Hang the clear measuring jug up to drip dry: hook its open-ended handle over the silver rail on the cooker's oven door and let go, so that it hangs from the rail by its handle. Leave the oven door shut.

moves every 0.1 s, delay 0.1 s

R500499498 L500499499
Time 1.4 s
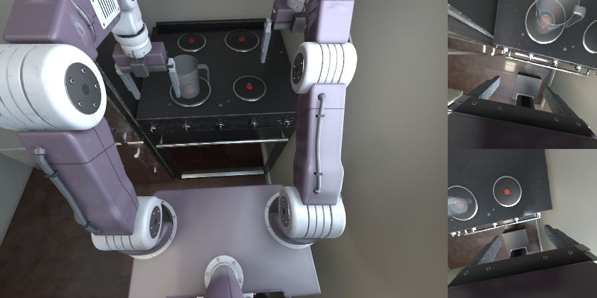C563 R545600376500600500600500505110e545561319 L450609348500600500600500506110e451538284

L501500501500502500500
L502500505501505501500
R500500499 L504501512502510502500
L507502519502515504500
L509504525502521505500
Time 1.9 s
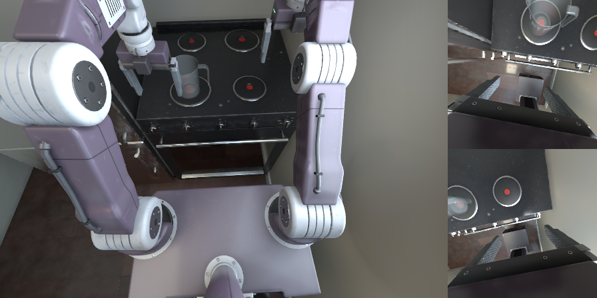C563 R545600376500600500600500505110e545561320 L451610352498600501600502495110e451538286

L511505531502527507500
L511506534502531508500
L510506534502532509500
L509506531502532509500
L508506529501532510500
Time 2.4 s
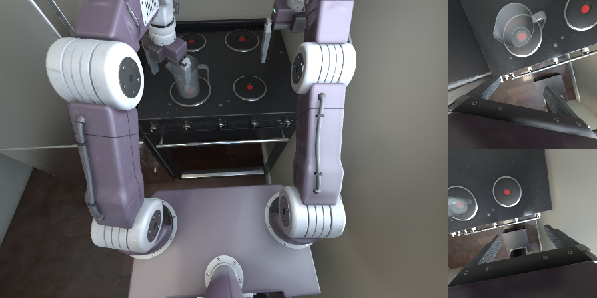C563 R545600376500600500600500505110e545561319 L457613369486599508583516446110e456546299

L506506526499532511500
L505506524498532511500
L504506523498532511500
L502507520497531512500
L501507517496531513500
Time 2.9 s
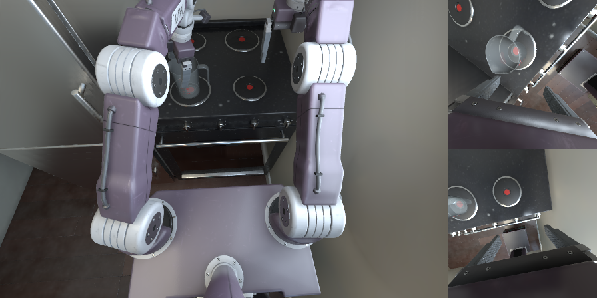C563 R545600376500600500600500505110e544561319 L460617383474595516533524409110e463556309

L500507515496531513500
L499507512495530513500
L498506510494528514500
L497506507494525513500
L497505505495521511500
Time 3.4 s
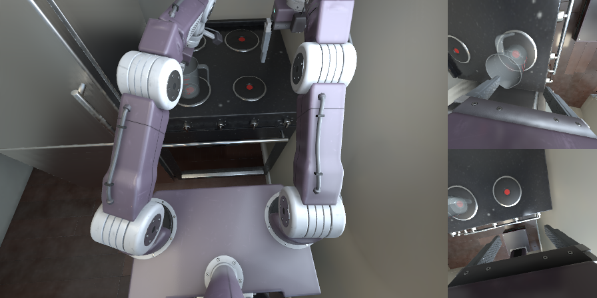C563 R545600376500600500600500505110e545561319 L460621390462589524475515404110e467561312

L497503502496515508500
L498501500498509505500
L498500499499505502500
hold
L499500499500500500500
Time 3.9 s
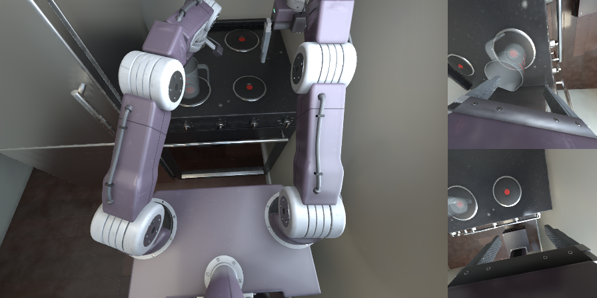C563 R545600376500600500600500505110e544561319 L459622391458586528455506411110e468561312

hold
hold
L500499498
L499500498
L497504500
L493511502
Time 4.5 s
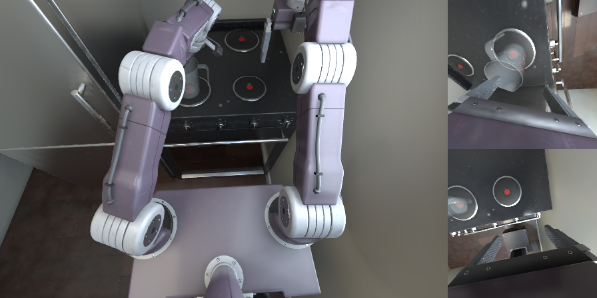C563 R545600376500600500600500505110e544561319 L458623392458586528455506411110e468561312

L489521505
L485528508
L485529508
L487524507
L492515504
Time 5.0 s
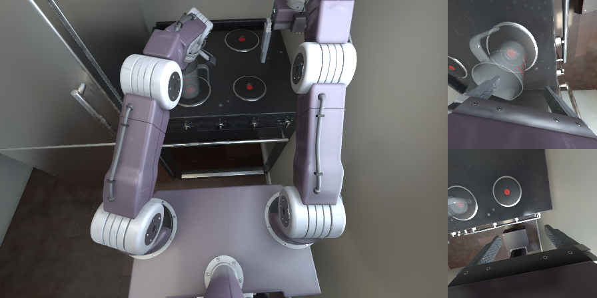C563 R545600376500600500600500505110e545561319 L452635395458586527455506411110e466565315

L496507501
L498502499
hold
hold
hold
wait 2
